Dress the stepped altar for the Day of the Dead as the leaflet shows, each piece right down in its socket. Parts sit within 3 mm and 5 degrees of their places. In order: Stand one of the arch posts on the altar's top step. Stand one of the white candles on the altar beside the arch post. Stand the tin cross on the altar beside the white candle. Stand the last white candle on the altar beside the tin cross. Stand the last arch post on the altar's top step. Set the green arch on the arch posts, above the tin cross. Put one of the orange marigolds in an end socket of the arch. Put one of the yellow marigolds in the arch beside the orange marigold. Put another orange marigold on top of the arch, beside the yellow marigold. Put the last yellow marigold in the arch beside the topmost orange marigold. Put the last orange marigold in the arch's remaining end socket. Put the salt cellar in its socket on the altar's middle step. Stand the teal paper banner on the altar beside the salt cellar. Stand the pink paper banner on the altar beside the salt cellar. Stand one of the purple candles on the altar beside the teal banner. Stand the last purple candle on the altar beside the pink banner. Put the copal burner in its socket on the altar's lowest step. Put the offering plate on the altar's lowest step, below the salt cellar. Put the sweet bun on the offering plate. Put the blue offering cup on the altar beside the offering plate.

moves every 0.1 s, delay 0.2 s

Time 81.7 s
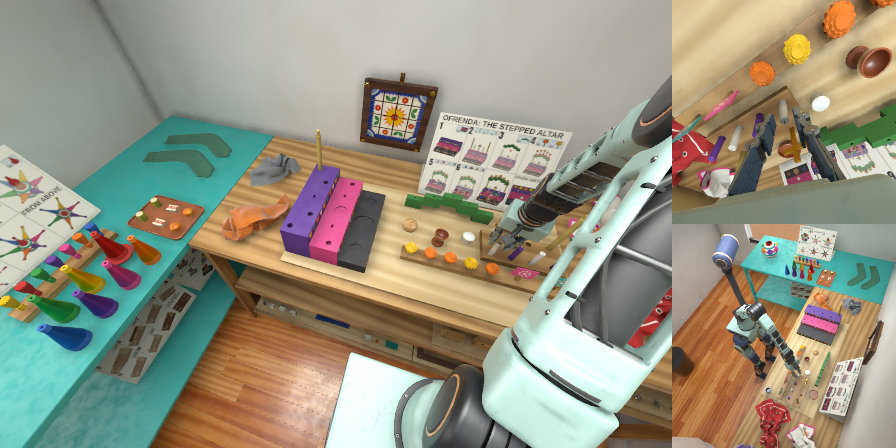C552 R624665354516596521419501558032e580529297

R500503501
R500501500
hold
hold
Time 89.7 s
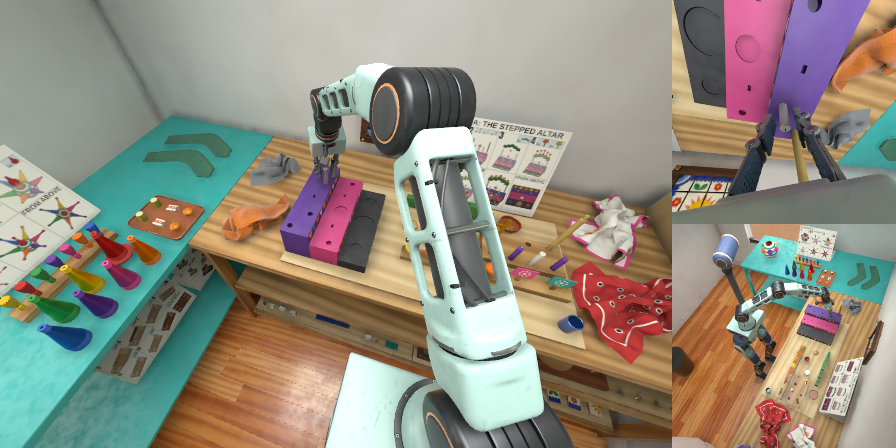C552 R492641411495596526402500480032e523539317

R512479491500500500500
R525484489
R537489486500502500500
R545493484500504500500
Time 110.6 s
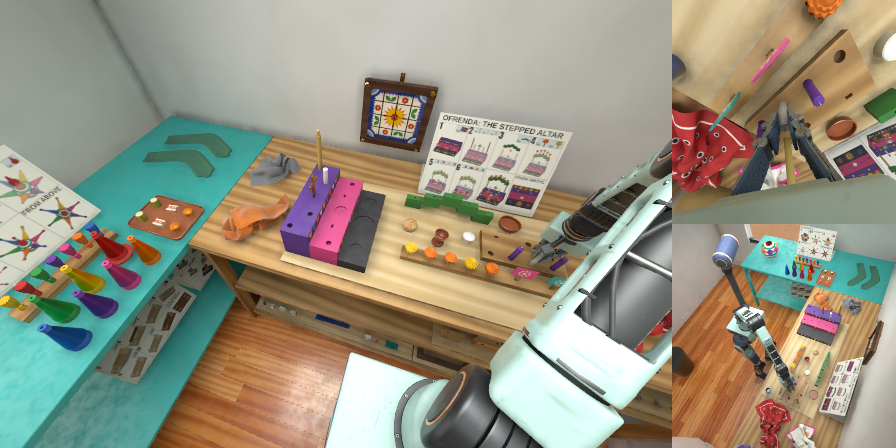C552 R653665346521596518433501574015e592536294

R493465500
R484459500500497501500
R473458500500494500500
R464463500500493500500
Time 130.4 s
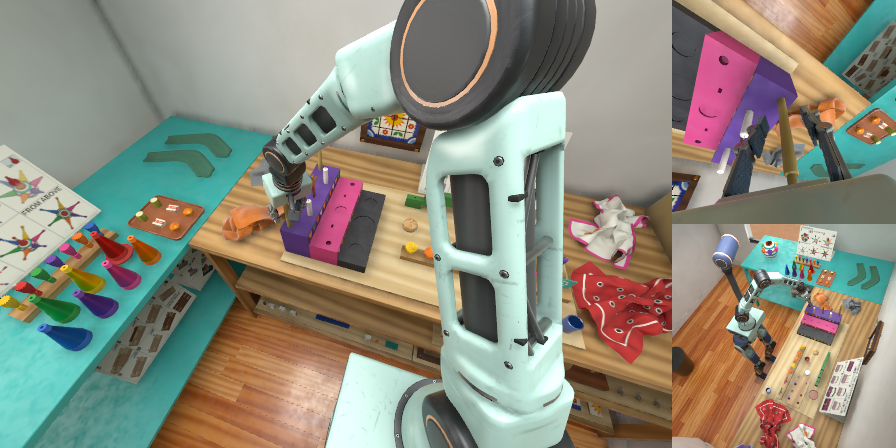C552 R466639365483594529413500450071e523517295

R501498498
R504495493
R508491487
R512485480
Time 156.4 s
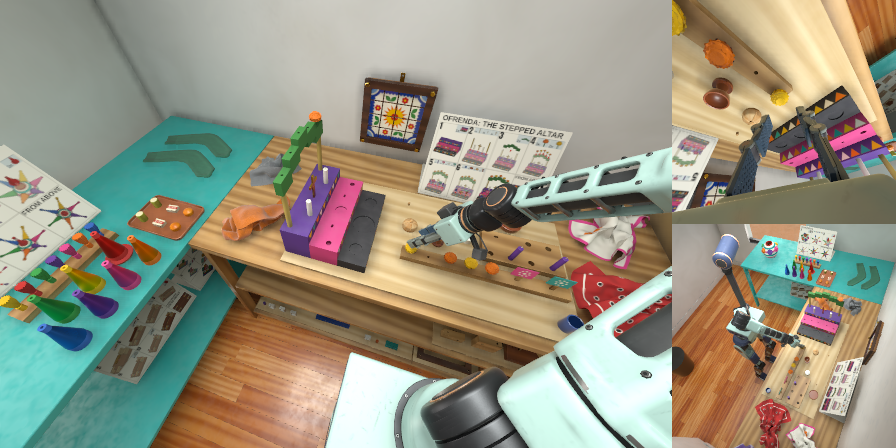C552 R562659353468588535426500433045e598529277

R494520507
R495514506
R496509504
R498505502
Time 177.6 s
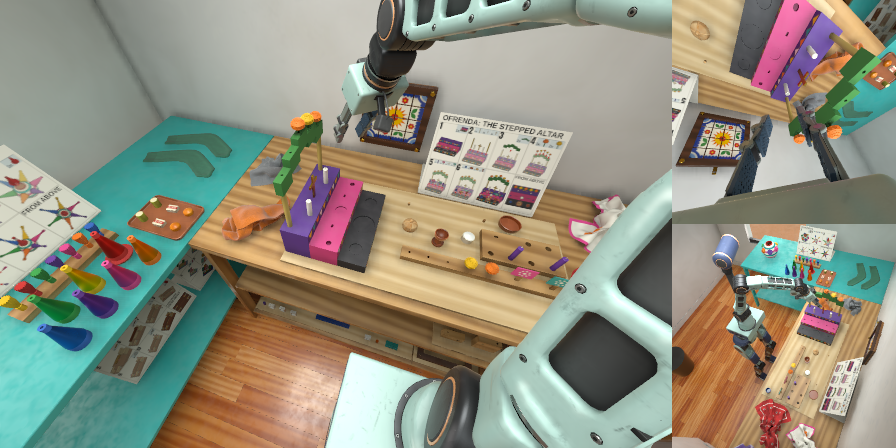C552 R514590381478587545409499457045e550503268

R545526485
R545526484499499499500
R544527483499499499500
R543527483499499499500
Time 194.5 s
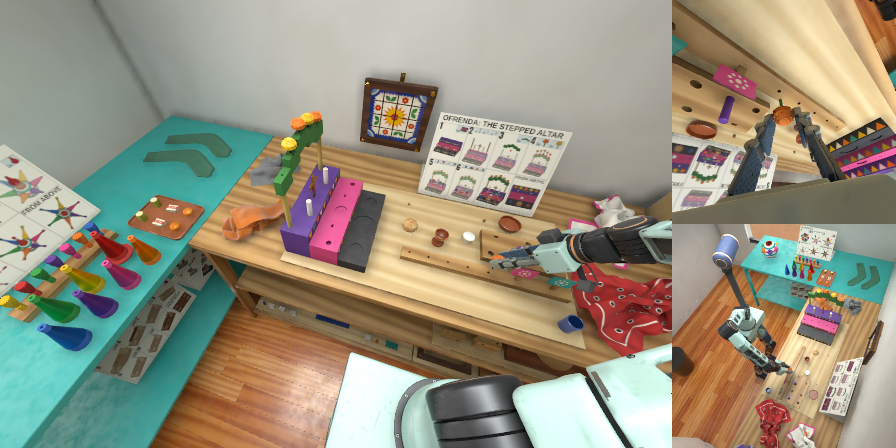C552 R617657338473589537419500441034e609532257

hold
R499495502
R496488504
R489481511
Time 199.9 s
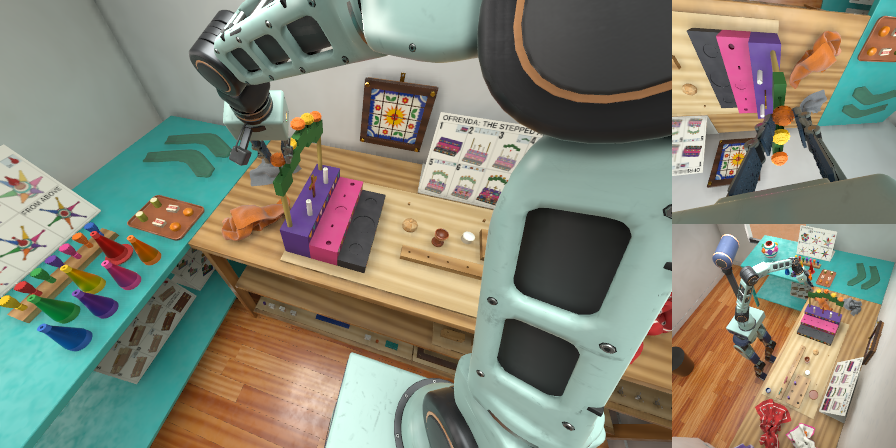C552 R467594368499588547400499500034e528507278

R500509500
R500511499
R500509500
R500505500
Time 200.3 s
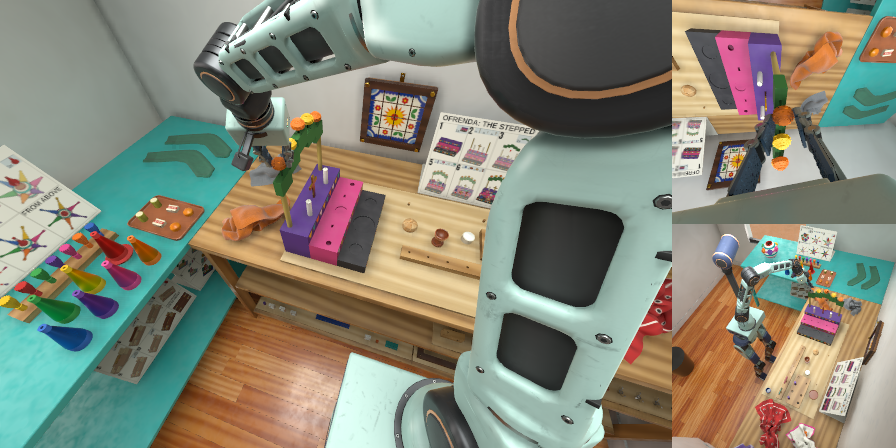C552 R467598368499588547400499500034e529507279

R500503500
hold
hold
hold
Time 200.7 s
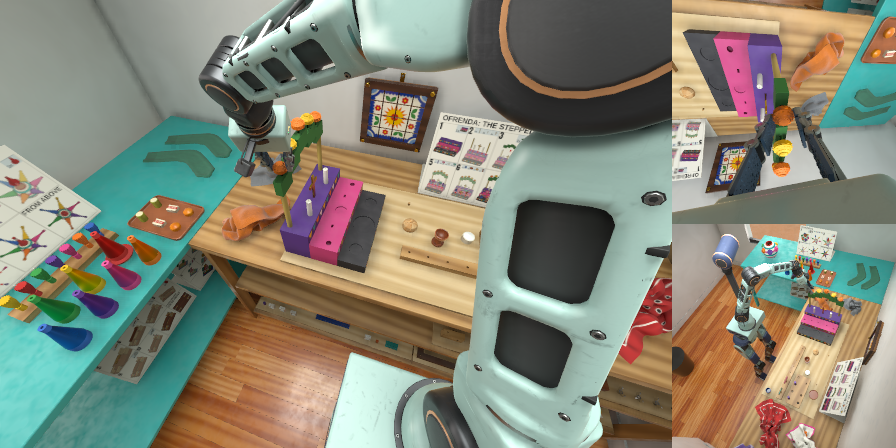C552 R467599369499588547400499500034e528507280

hold
hold
R500501500499501500511
hold
R500501500500500500500
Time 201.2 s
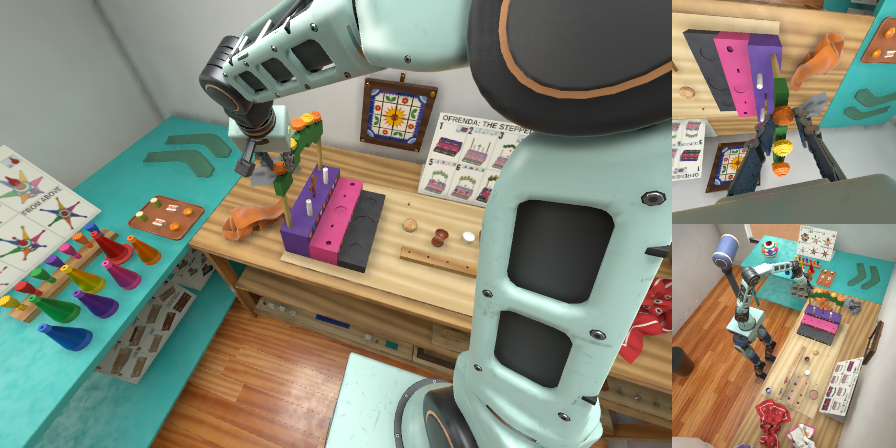C552 R467599368499588547400499500034e528508280

R500500500
R500497499
R500492496
R501485492
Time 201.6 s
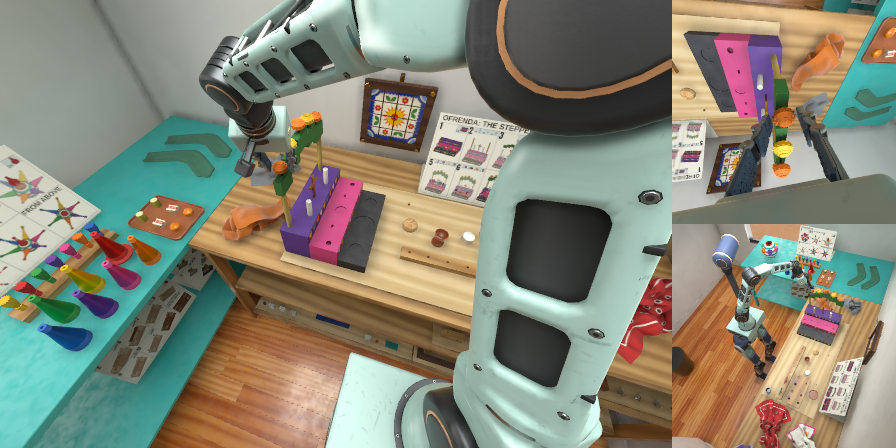C552 R467599368499588547400499500045e528507280

R502478488
R511478490
R526484497499499500500
R539492503498498500500
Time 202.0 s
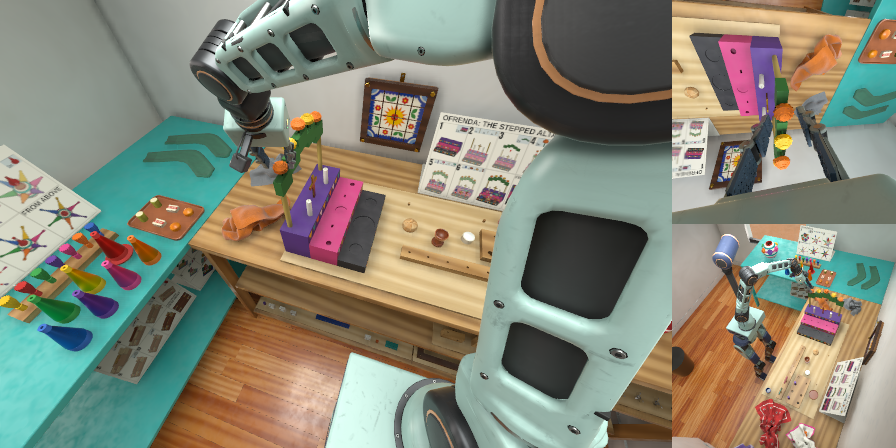C552 R468592364499588547400499500045e531505273

R547499507497497499500
R551504509496496499500
R551508510496496500500
R550511510496496500500
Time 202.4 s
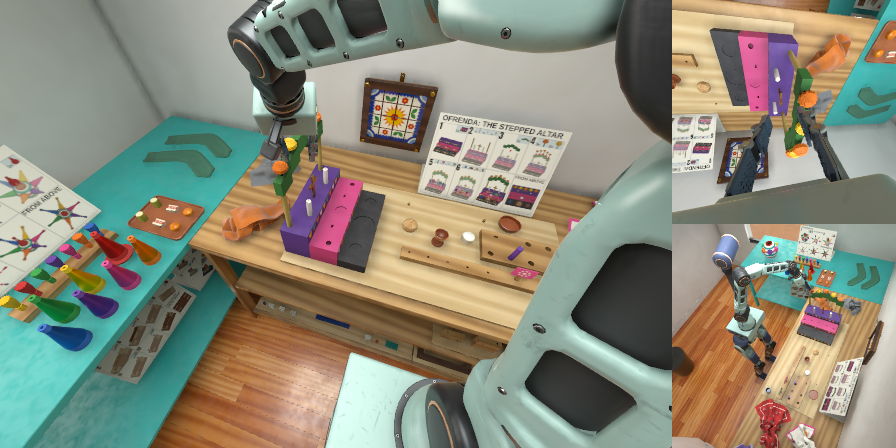C552 R485590366498590544400500496045e537502266

R551513509495495499500
R551513508495495499500
R550515508495495499500
R549516507494494498500
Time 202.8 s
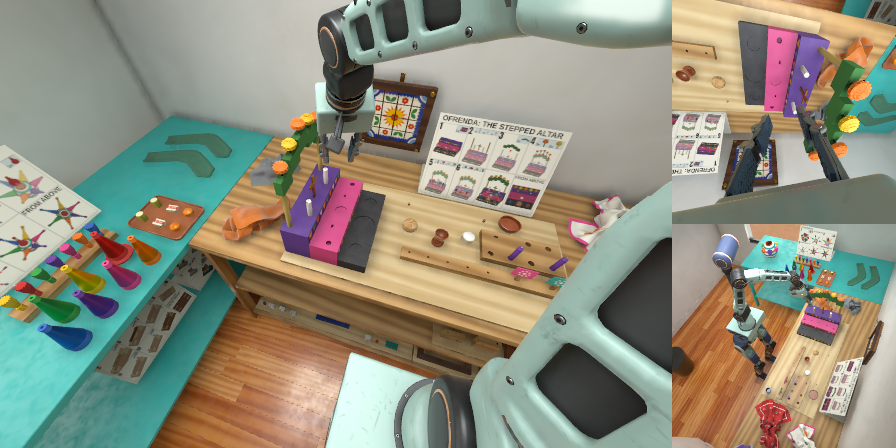C552 R510595370495593537401499488045e542502266

R550517507494494498500
R549518506495494498500
R549519505495494498500
R548519505494494498500
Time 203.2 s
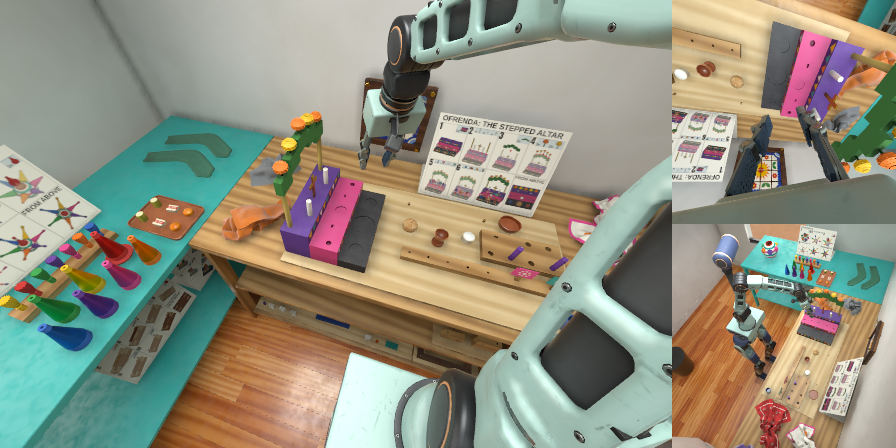C552 R529601373494595529402499480045e549504272

R548520505494494498500
R548522504495494498500
R548523502495494498500e526515518
R548523502495494497500
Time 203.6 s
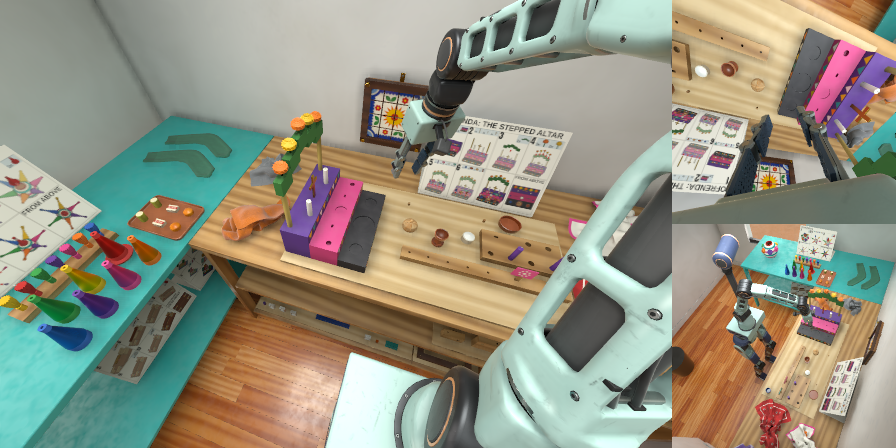C552 R553611375493598519405499470045e558509281

R547524502495494497500
R546525501495495497500
R545526500495495498500
R544528499496495498500
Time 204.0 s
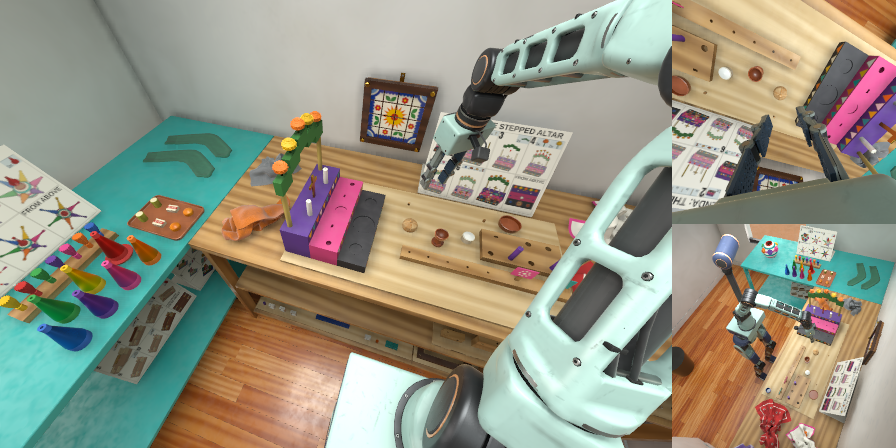C552 R571620375495599511407499462045e569517288

R544530498496495497500
R542530498497495497500
R541532497497495497500
R539535497497496497500
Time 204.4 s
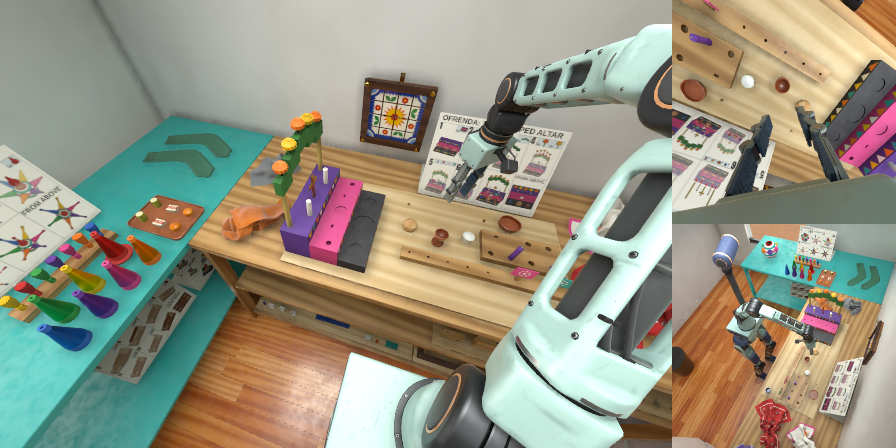C552 R590633375497600504411499455045e579526295

R537538496498497498500
R531540496499498498500
R523541496
R514536498
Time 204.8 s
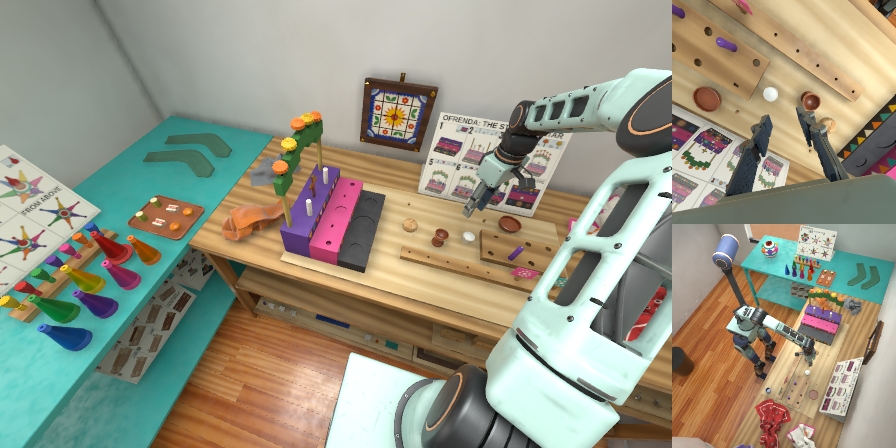C552 R607649373499600500413499450045e587537300

R505527499
R502518499
R500510500
R500506500500500500500
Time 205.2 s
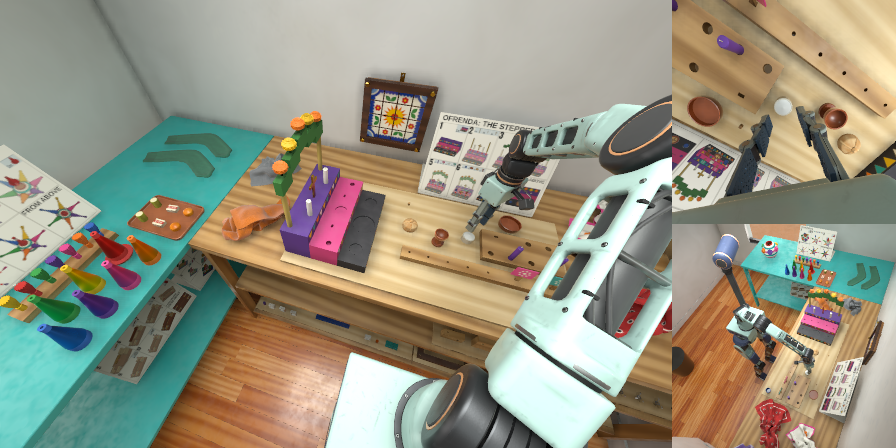C552 R612663372500600499413500450045e590544304

hold
hold
hold
hold
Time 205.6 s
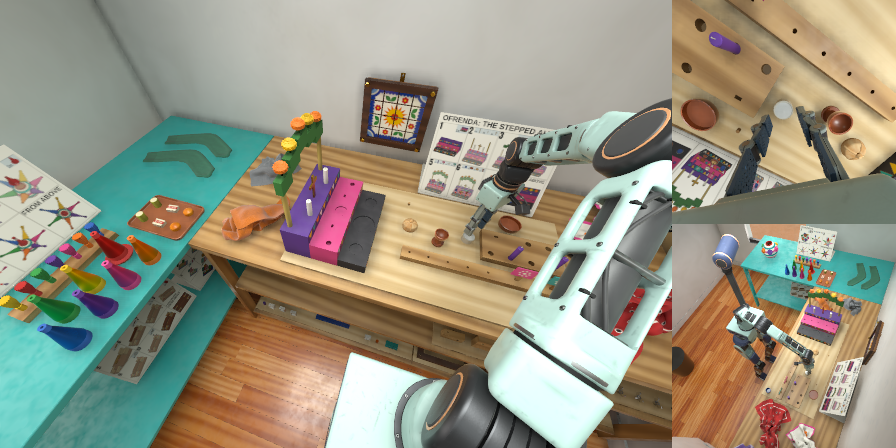C552 R612665372500600499413500450045e590545304

hold
R500505501500500500513
R500510501
R500517501
R500521500
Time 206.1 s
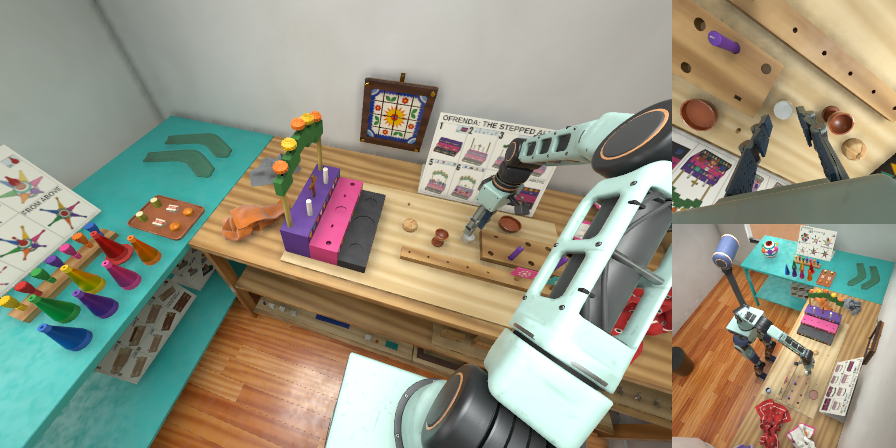C552 R612667372500600499413500450054e590546305

R500521499
R500516499
R500511500
R500506500
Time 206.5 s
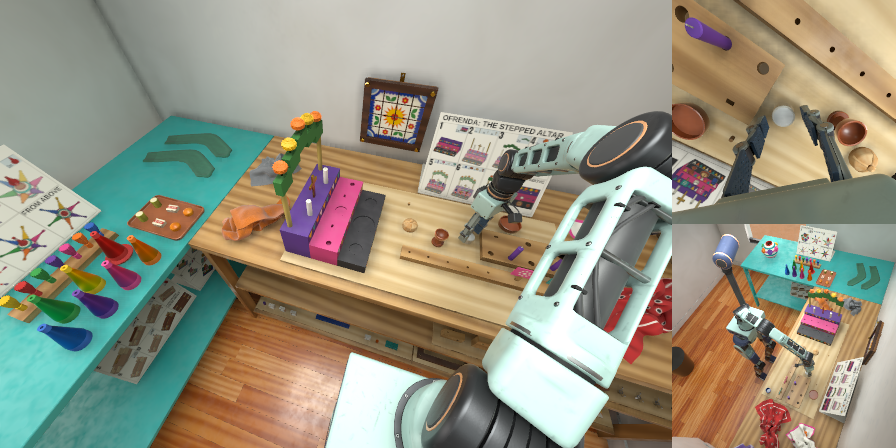C552 R612676372500600499413500450058e591551307

R500504500
hold
hold
hold
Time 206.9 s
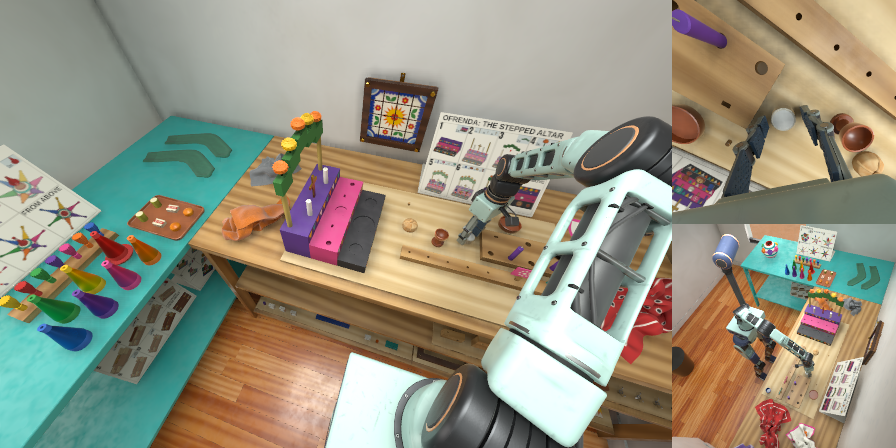C552 R612677372500600499413500450058e592552308

hold
hold
hold
R500500500500500500478
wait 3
R500500500500500500495
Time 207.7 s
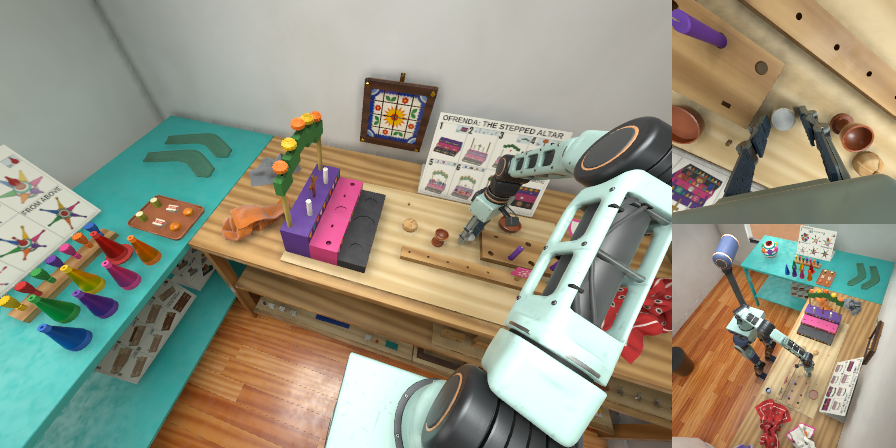C552 R612677372500600499413500450040e592552308

hold
R500497500
R500492500e502496496
R496483502
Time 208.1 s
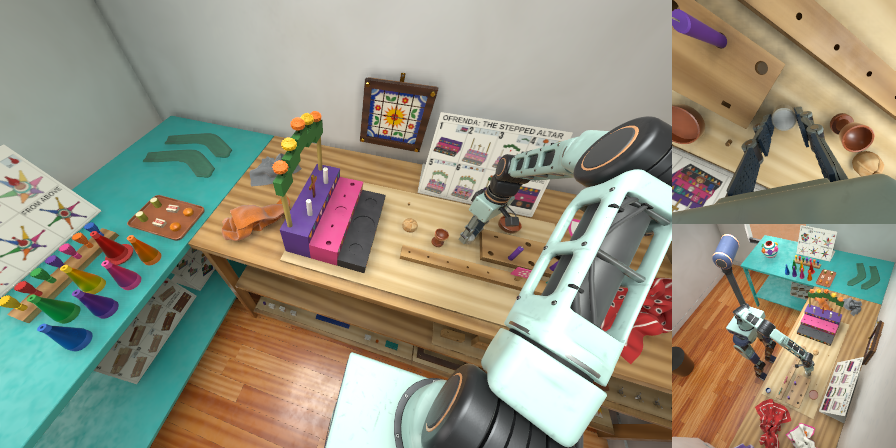C552 R612677372500600499413500450039e592552308

R490474505
R480469512
R470470517499501500500
R462474519
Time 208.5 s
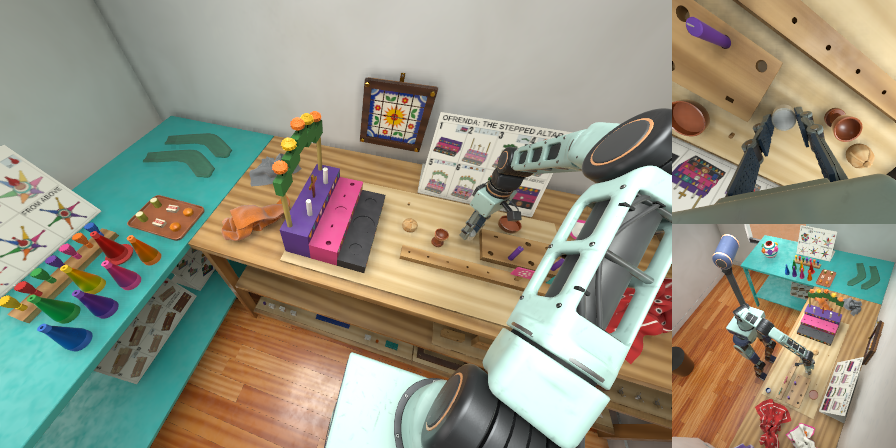C552 R608667375500600500413500450039e589546306

R457478518500501500500
R455482517500502500500
R453484516
R452487514500501501500
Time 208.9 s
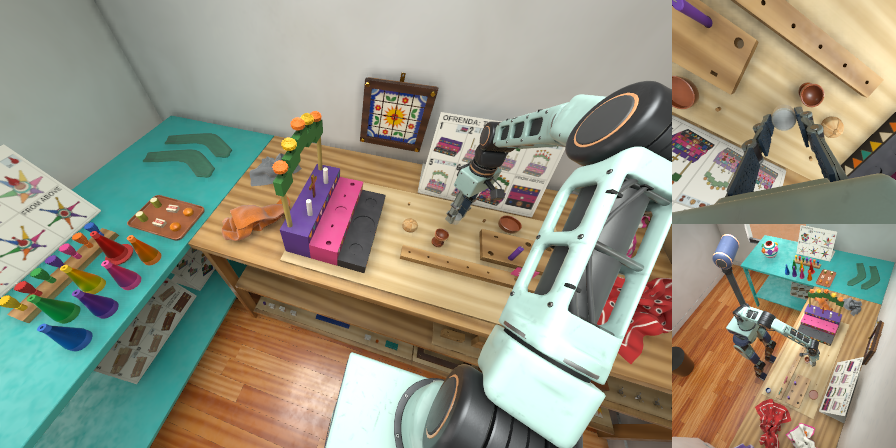C552 R592658382501600499413500452039e578541310

R451487512500502501500
R450489511500502500500
R449490510500502500500
R449492508
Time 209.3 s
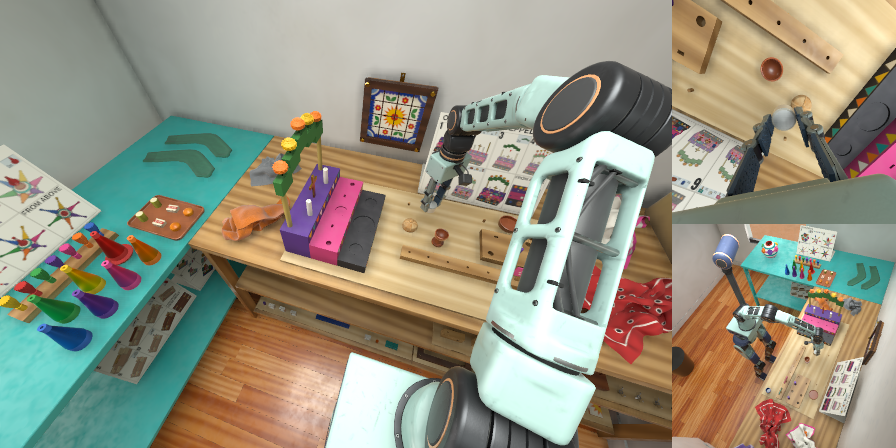C552 R571652388500600499411500454039e567538313

R451493506500501500500
R450494504501502501500
R448495502e479498504
R447496500500501500500e478500504
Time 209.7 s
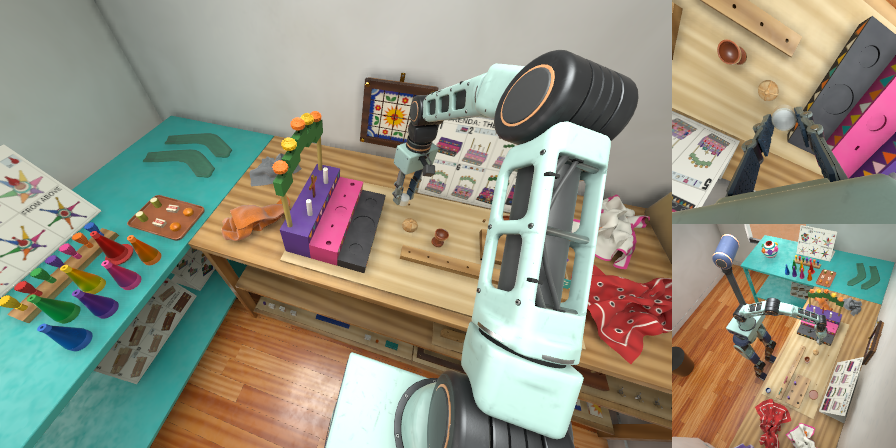C552 R549648391501600499410500456039e556537315

R448498499500501500500
R448500497500501500500
R449502496500502500500
R453505494
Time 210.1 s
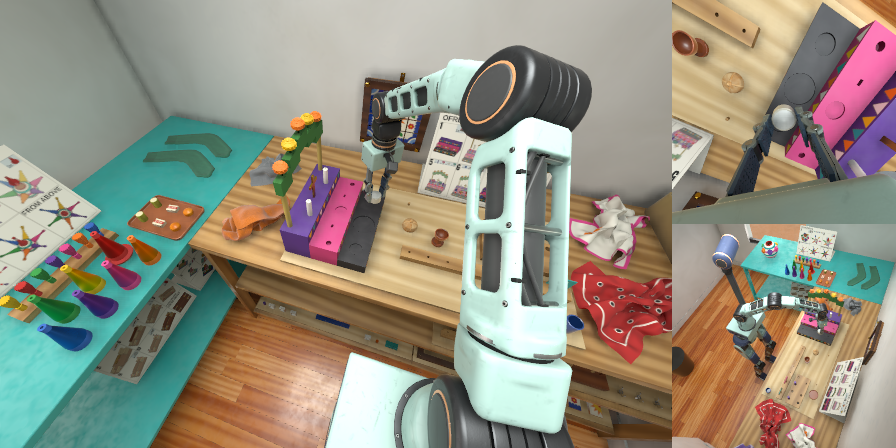C552 R523647391501600500409501458039e546537317

R458509493500500501500
R471512495
R486514497
R496514499
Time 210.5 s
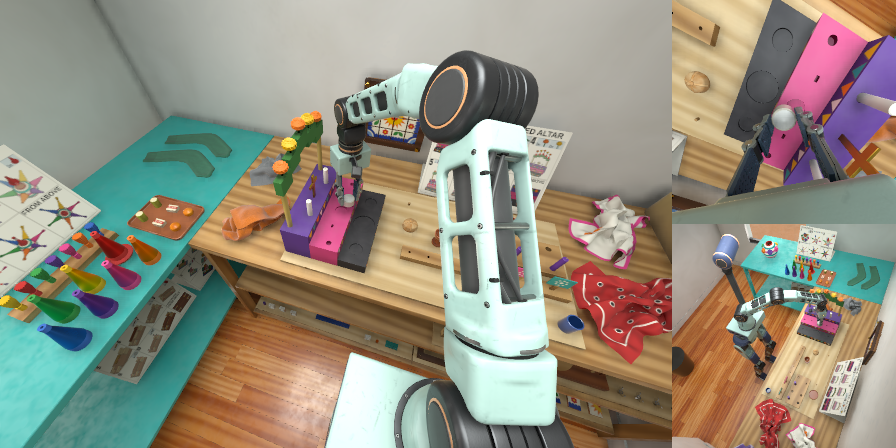C552 R507650389501600500409501459039e536539318

R500510500
R500505500
R500502500
hold
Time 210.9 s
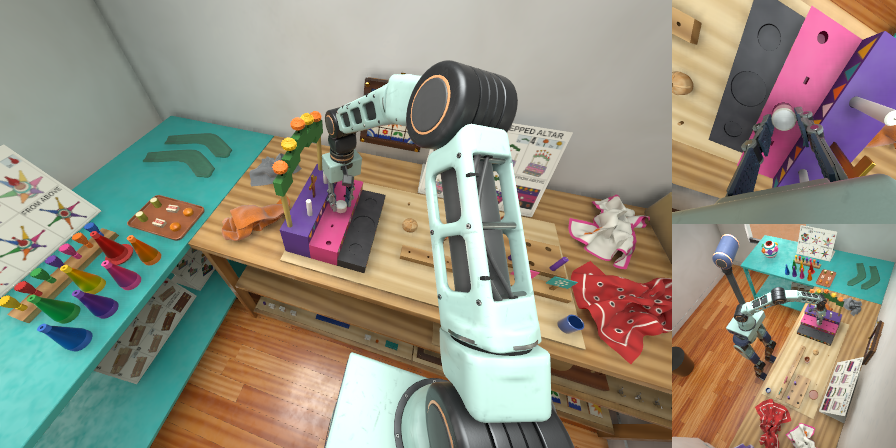C552 R504655388500600500409500459039e536541320

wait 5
R501501500
R501502501
R501504500
R501505500
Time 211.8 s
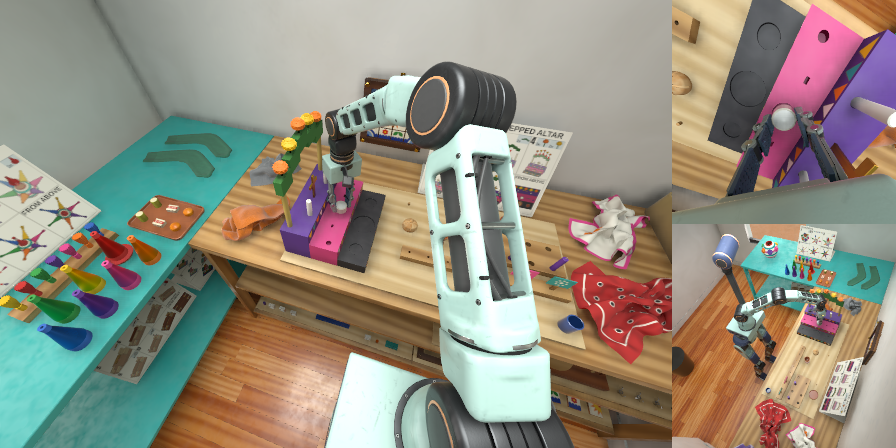C552 R505656389500600500409500459039e536542320

R500505500
R500505500
R500504500
R500503500
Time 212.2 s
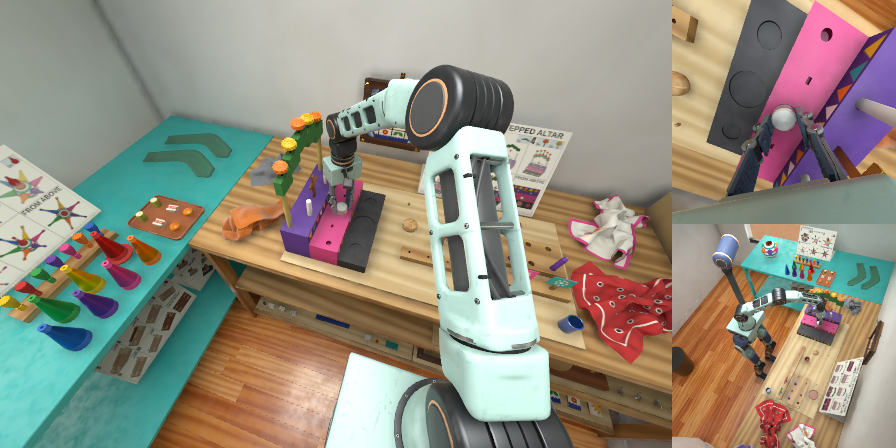C552 R505658389500600500409500459039e536543321

hold
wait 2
R500501500500500500530
hold
hold
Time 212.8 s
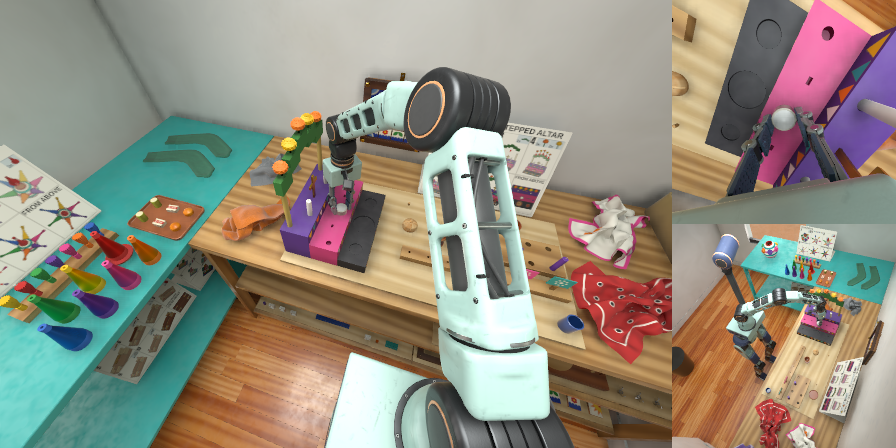C552 R505659389500600500409500459040e535543321

hold
hold
hold
R500497500
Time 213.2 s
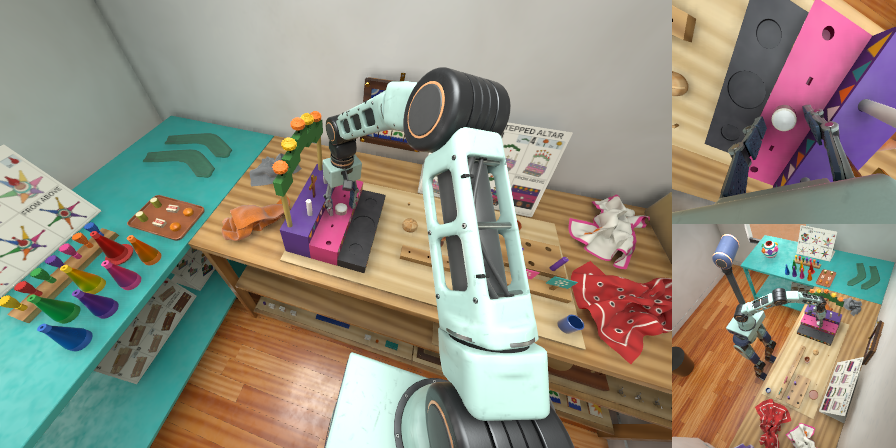C552 R505659389500600500409500459069e535543321

R500492500
R500485500
R501478499
R508478496
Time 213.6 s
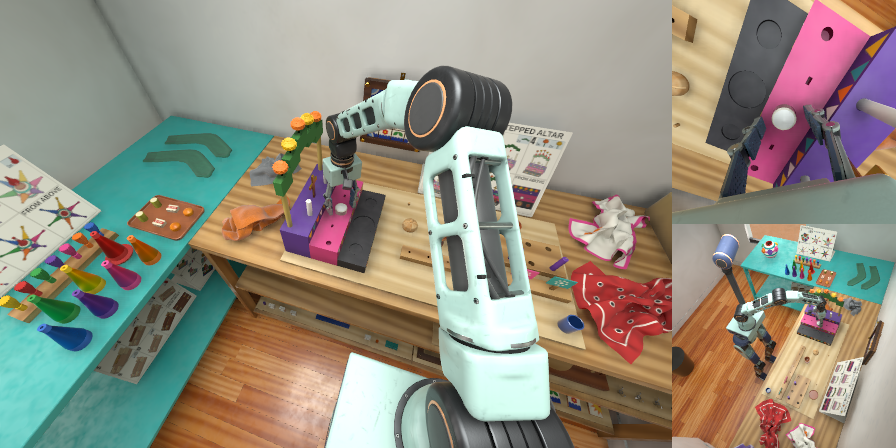C552 R505657389500600500409500459069e536541320

R520482491500501500500
R533488485500502500500
R542490481501504500500
R546493479502505501500
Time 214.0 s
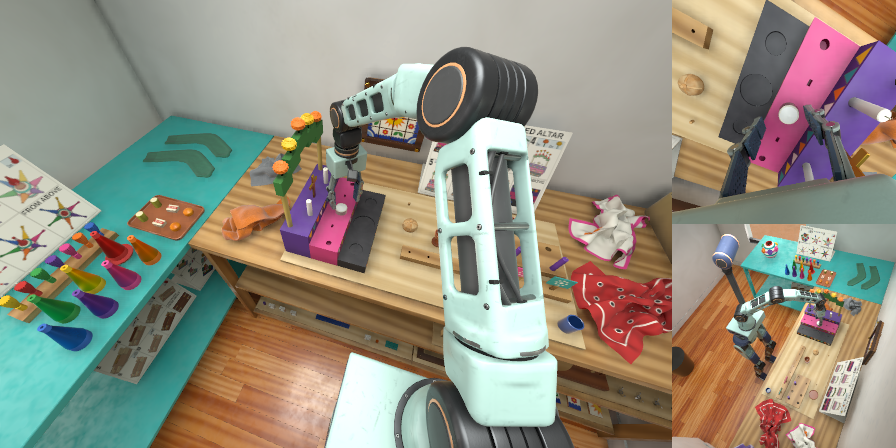C552 R511648386500600500408500460069e541533314

R548495478502506501500
R549496478501507501500
R548497478502507501500
R548498478502507500500
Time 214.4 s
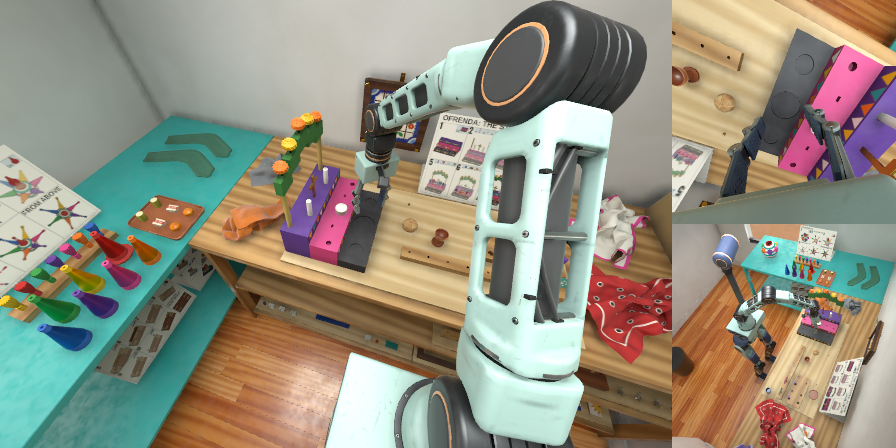C552 R531645377499600504405500468069e551523304

R547499479502508500500
R548500479502509501500
R549500478503508501500
R549500478503508500500
